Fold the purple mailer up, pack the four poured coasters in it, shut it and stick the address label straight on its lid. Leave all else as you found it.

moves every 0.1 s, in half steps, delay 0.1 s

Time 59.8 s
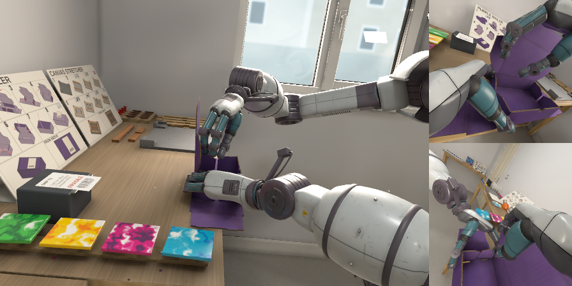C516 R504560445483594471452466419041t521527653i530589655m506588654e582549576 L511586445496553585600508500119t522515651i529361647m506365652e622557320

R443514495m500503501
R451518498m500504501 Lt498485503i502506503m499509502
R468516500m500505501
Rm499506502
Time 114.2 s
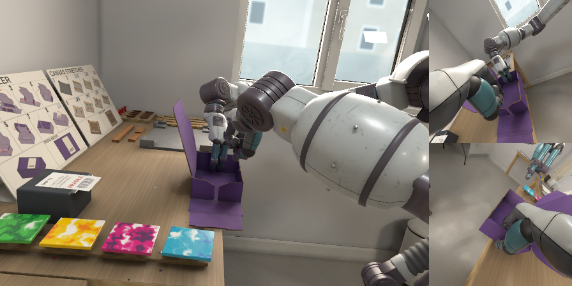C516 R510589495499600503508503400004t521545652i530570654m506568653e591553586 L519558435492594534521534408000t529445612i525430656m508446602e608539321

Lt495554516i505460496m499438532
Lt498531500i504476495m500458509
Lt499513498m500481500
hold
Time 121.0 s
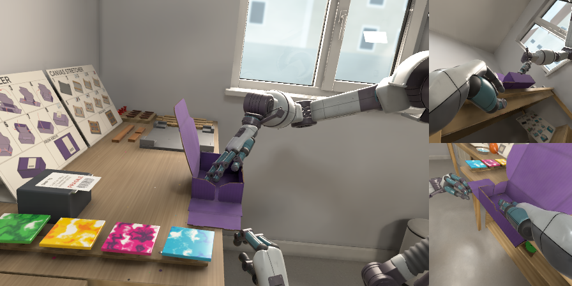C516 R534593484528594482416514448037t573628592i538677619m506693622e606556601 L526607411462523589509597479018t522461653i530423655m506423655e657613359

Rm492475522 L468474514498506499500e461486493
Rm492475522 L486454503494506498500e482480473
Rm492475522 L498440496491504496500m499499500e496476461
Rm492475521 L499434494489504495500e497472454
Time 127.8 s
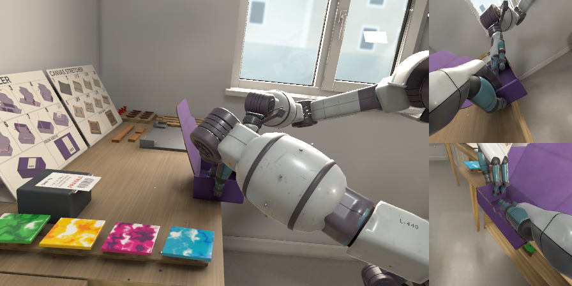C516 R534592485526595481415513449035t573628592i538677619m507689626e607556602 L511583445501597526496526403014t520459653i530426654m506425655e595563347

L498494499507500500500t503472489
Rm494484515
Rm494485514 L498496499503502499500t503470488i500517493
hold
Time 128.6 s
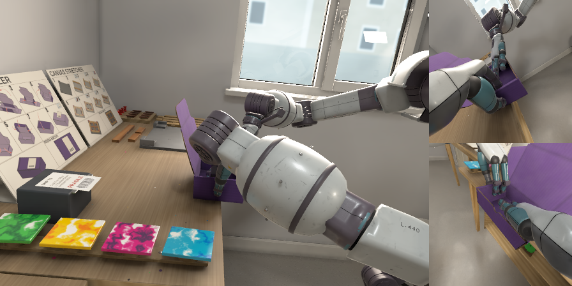C516 R534592485526595481415513449035t573628592i538677619m506689626e607556602 L511583445501596529495529404013t521459653i530426654m506425655e596564347

L498494499510500500500
hold
hold
Lt502473490i499514495
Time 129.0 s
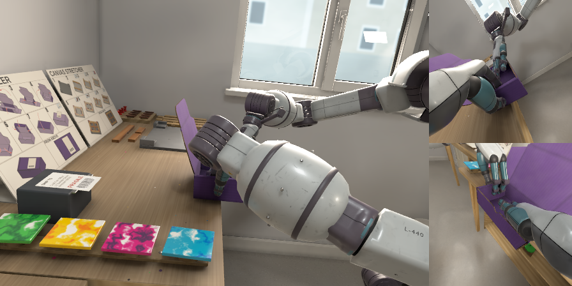C516 R534592485526595481415513449035t573628592i538677619m506689626e607556602 L511583445501594533496533406010t521458652i530428653m506427654e597565346

L498500506490500500500t501487496i499506498m500502499
L499504512479500502500t500501500i500498500m500499500
Rm494485514 L499508516473500501500m500498501
Rm494486514 L499514516471500500500i501497501m500497501
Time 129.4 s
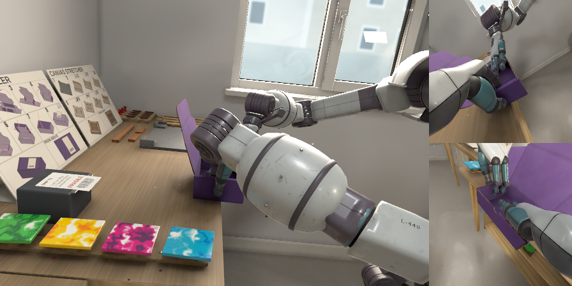C516 R534592485526595481415513449035t573628592i538677619m506689626e607556602 L511583446500597524496524403012t520461653i530429653m506428653e595563346

L499518516471502500500t500499499
L499522516473502501500i500497500m500497500
Rm495485515 L498522513480500501500t501500499i500495500m500494500
L499518509486500500500t501499499i500495500m500494500
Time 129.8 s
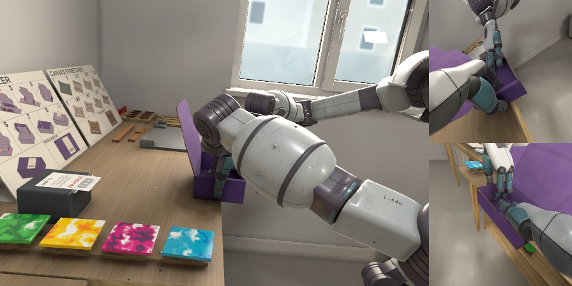C516 R534592485526595481415513449035t573628592i538677619m506690626e607556602 L511586448500600503495503400023t520467653i531424654m506423654e589557351

Rm495485514 L498514503493500500500t502498500i499496501
Rm495486514 Lt502496500i499497501
Lt502495500
Rm495485514
Rm495486514 Lt501497500i500502500m500502500
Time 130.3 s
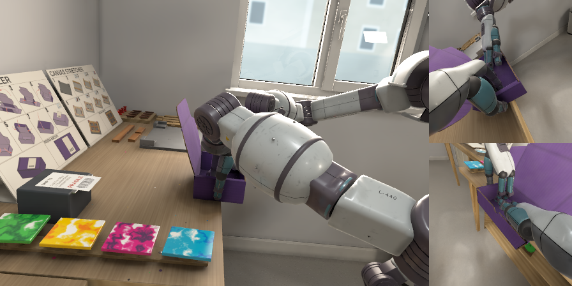C516 R534592485526595481415513449035t573628592i538677619m506690626e607556602 L511586448499600500495500400029t521468654i530419655m506419654e588556351

Rm495485514 L498510499503500499500i500505500m500505500
L499508494508500498500t500498500i500506500
Rm495485514 L498506489514500497500i500506500m500505500
L496504488517500497500i500506500m500505500
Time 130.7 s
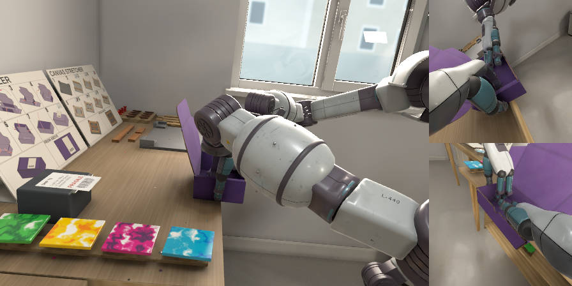C516 R534593485526595481415513449035t573628592i538677619m506690625e607556602 L511586447500600504495504400023t521468654i530425655m506424654e589557350

L498504489518500498500i500506500m500505500
L497500491517500500500i500506500m500505500
L496502492516500499500i500506500m500505500
L496502492513500499500i500501500m500505500e511508491
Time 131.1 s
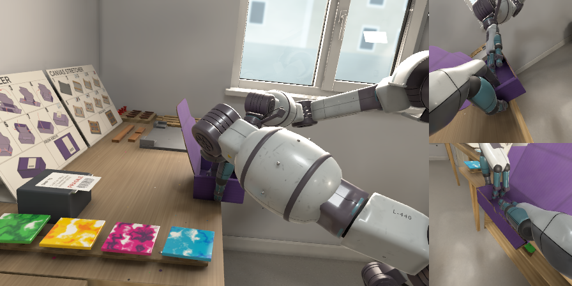C516 R534593485526595481415513449035t573628592i538677619m506690625e607556602 L511586446500598519495519402016t521467654i530431656m506430655e594562348

L496504495508500498500t501494499i500505498m500501499e508502491
Rm495485515 Lt501485497i500510496m500503498
Lt502476493i499517493m500507496
Lt503471489i499522490m501510495
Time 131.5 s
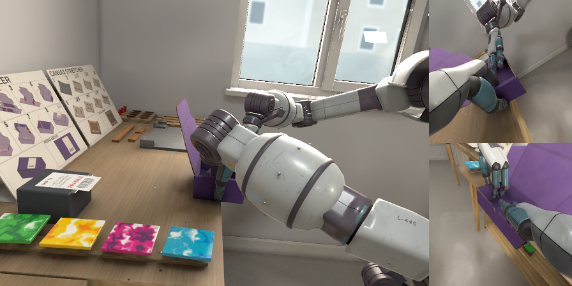C516 R534593485526595481415513449035t573628592i538677619m506690625e607556602 L511586446501597522495522403010t522462653i530432655m506430655e595562347

L497502498
L497502501496500499500t503473490i498520491m500508496
L499506504487500501500i494519492
L498510506480502501500
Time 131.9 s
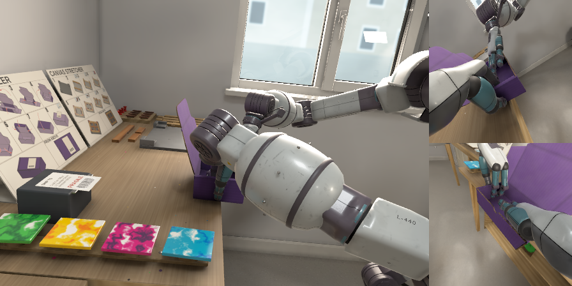C516 R534593485526595481415513449035t573628592i538677619m506690626e607556602 L511586445501598520496520402004t521459652i527435654m506434653e594562347

L495516507473500501500i504520492
L495520507470500501500
Rm495484515 L495524507472500502500
L495528504478500500500
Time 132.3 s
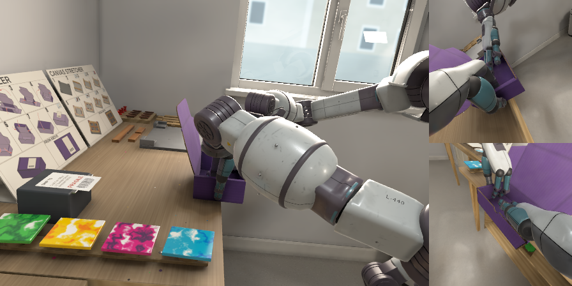C516 R534592485526595481415513449036t573628592i538677619m506690625e607556602 L511587446499600501495501400003t521459652i525436654m505435653e590557349

Rm496484515 L496530502484500499500
hold
Rm496483516 L496528499496500499500
hold
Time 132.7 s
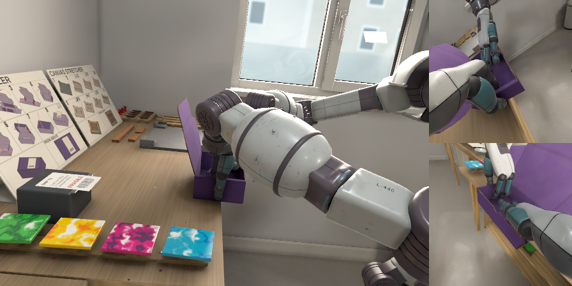C516 R534592485527595481415514449035t573628592i538677619m506690625e607556602 L511587446499600492495492400003t521460653i525437654m505436652e586554352

hold
R498494499 L496516499
R497464501 L497504501
R494454501m497485514 L497498501
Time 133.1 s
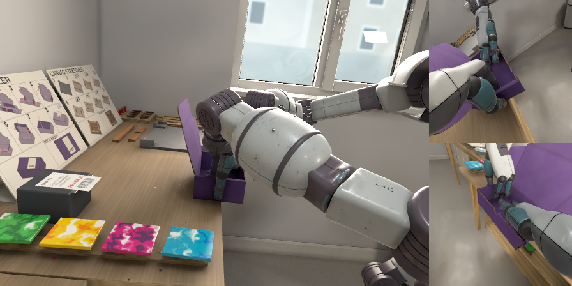C516 R534590485529594482415516449033t573628592i538677619m504684631e606556601 L511587447499600492495492400003t521460653i526437654m505436652e586554352

R499460502m499491508 L497494501
R500472500m502504497e482480495 L500494500
Rm503510491
Rm503512489
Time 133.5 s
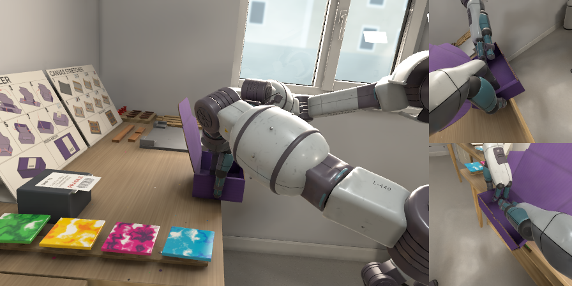C516 R534583485534593484417522449029t573628592i538677619m504676639e602551600 L511586447499600492495492400003t521460653i525437654m505436652e586553352

Rm502511489
hold
L500500500
L503498499
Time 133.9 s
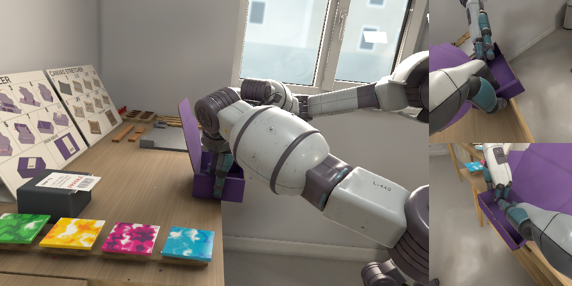C516 R534583485535592484417523449035t573628592i538677619m506689626e601551600 L511586447499600492495492400003t521460653i525437654m505436652e586553352

hold
L503500499
hold
hold
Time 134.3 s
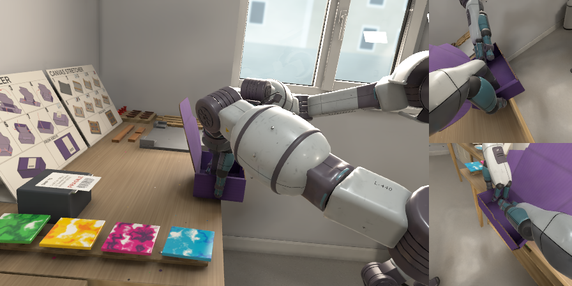C516 R534583485535592484417523449035t573628592i538677619m506690626e601551600 L511586446499600492495492400003t521460653i525437654m505436652e586553351

hold
B504501500
B515505500
B529511500
B542516500
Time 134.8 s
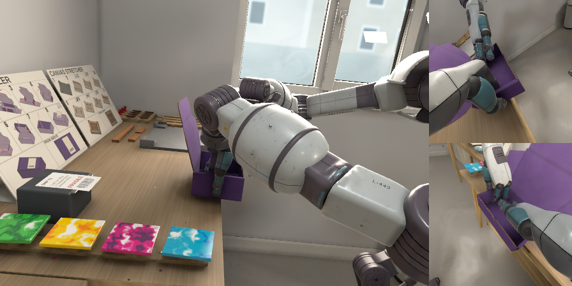C516 R531582484534593484417522449035t573628592i538677619m506690626e599551599 L509584446498600491495491401003t521460653i525437654m505436652e584553351

B550519500
B551520501
B546518500
B536513500
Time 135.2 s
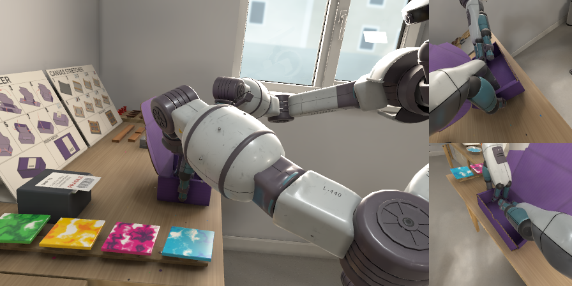C516 R508583476535592484417523449035t573628592i538677619m506690626e579551591 L486586437500600492495492400004t521460653i525437654m505436652e564553343

B521508500
hold
hold
hold
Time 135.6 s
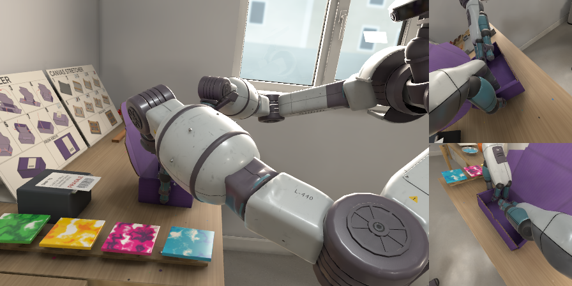C516 R501583473535592484417523449035t573628592i538677619m506690626e568551587 L478586434500600492495492400003t521460653i525437654m505436652e554553340

hold
hold
hold
hold
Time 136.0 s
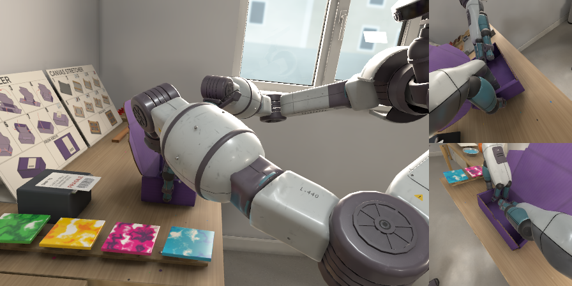C516 R501583473535592484417523449035t573628592i538677619m506690626e569551588 L479586434499600492495492400003t521460653i525437654m505436652e554553340

hold
hold
hold
R484504489500498500500 L492502497500498500500
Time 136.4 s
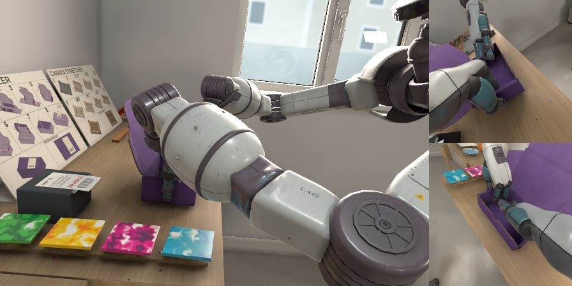C516 R502583473535592484417523449035t573628592i538677619m506690626e569551588 L479585434499600492495492400003t521460653i525437654m505436652e554553340

R469508478500494500500 L486502493
R460510473500494500500 L476504486500496500500
R464512475500494500500 L471506482500494500500
R481524489 L479504488
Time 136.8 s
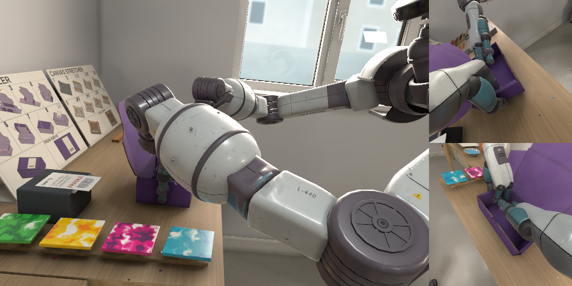C516 R495585469536592485419523446035t573628592i538677619m506690626e564552583 L475586432500600492497492400003t521460653i525437654m505436652e553553340

R499540502
R509548508 L500500500499498502500
R510546510 L502498501
R508540506
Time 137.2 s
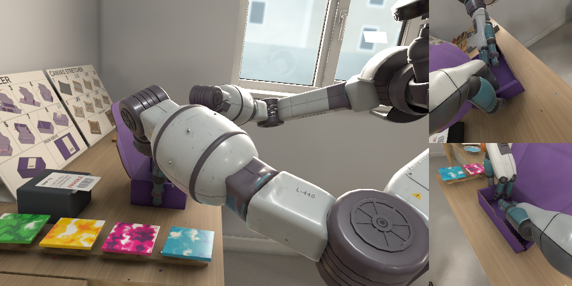C516 R495591469533593485419520445037t573628592i538677619m510693621e565555581 L473587431499600492499492400004t521460653i525437654m505436652e553553340

hold
hold
Rm493494508
Rm492493509 Lt503478493i503515494m501505498
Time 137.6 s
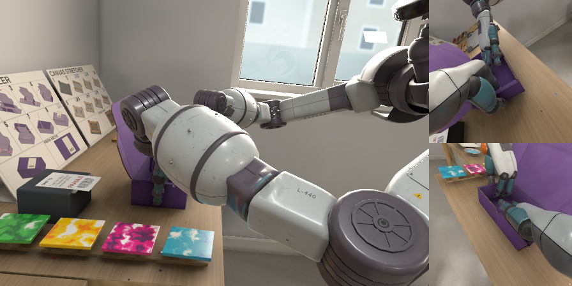C516 R495593469530594483418516445038t573628592i538677619m512695618e568557584 L474587431499600492499492400004t521460653i525437654m505436652e553553340

Rm492492510 Lt501492498i501505498m500502499
Rm491491511 L499496502t500501500i499500500m500499500
Rm490490511 L499494502i499499500
Rm490489512 L499486502503500499500m500499500
Rm490489512 L498460496516500499500t500500499i500499500m500499500
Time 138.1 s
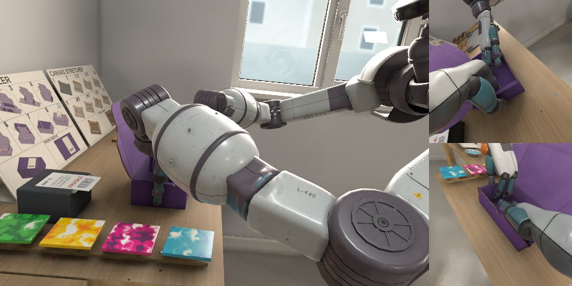C516 R495593469529594483418515445038t573628592i538677619m509694620e568557583 L474586431499600492499492400008t521463653i525435654m505435653e553553340

Rm490487515 L497430491528500498500t500501500i499497500m500497500
Rm490486515 L493418475534500499500t500504499i500488501m500490500
R501520503m490488513 L484422460534498499500t501507500i502482501m500486501e520496470
Rm490486515 L467442428528496498500t501505501i503487500m500488502e519490469
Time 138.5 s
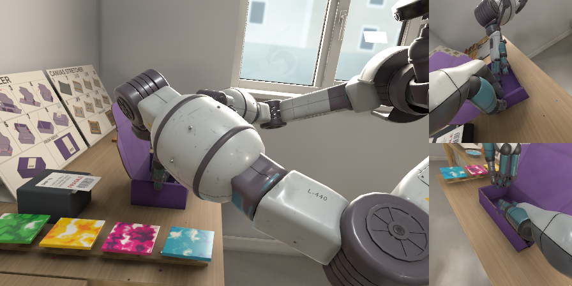C516 R495593469529594483418515444037t573628592i538677619m507693621e568557583 L473571429499599512499512401018t521466653i525428655m505428653e557553335

L450462403518494498500t501501501i503494500e513486475
Rm490485516 L440484393510492500500i503499500e505484482
Rm490484517 L434498394503492499500t500497500e498478489
Rm490483517 L431510399498492499500e490476500
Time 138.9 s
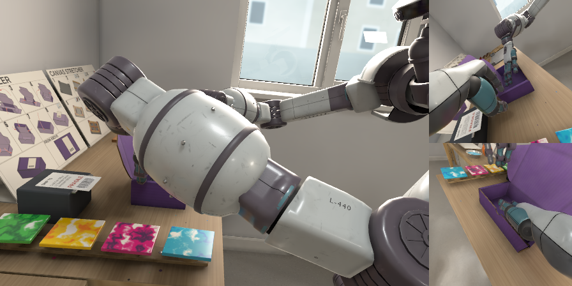C516 R495593469529594483419515444037t573628592i538677619m507693622e568557583 L465563412499597524503524403030t522469653i529418655m505419654e558550331

L429520402496490499500m500499500e484474506
L425532407493490500500t500499500
Rm491483517 L431542416493490500500
Rm491482517 L455530449
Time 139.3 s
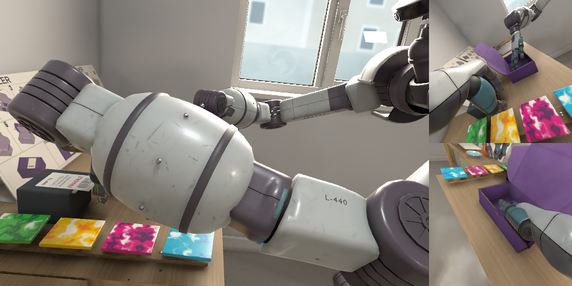C516 R495593469528594483419514444036t573628592i538677619m506692623e568557583 L450566391498597523510523403028t522467653i530418655m505418654e555545333

hold
Rm491481518 L496504499494498501500
hold
Rm491481518
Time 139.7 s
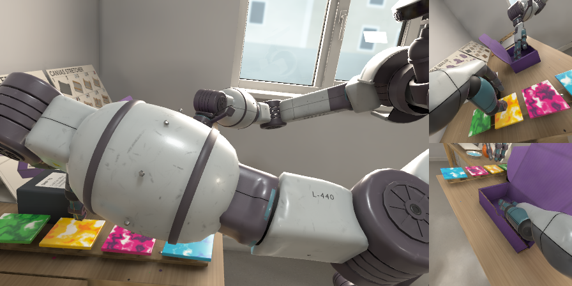C516 R495593469528594483419514444036t573628592i538677619m506691624e568557583 L445570384497598521513521403028t522466653i530418655m505418654e553543335

Rm491480518
hold
Rm491480519 L495504504
Rm491480519
Rm491479519 L495504504
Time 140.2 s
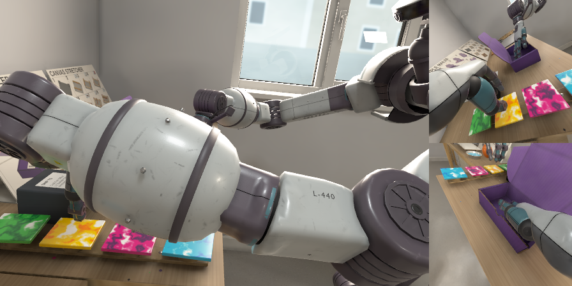C516 R494593469528594483419514444036t573628592i538677619m506691624e568557583 L445570384497598520513521403028t522466653i530418655m505418654e553543335

hold
hold
Rm491478519
Lt502499500i500497500
Lt528487498i501479501m500488504
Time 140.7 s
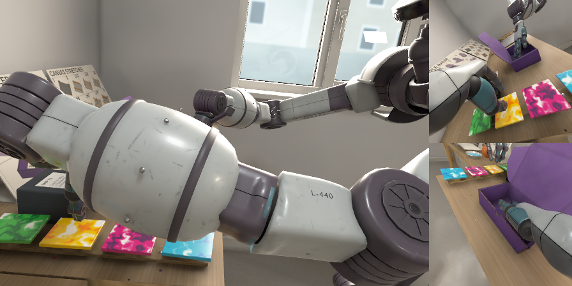C516 R494592468528594482419514444036t573628592i538677619m506690625e568557583 L444570384497598520513521403028t522466653i530417655m505418654e553543335

Rm491478519 Lt555464485i504445493m500456505
Rm491478520 Lt558443466i506424476m500419489
Lt531432450i506439471m501420476
Lt497440452i503468479m501449474
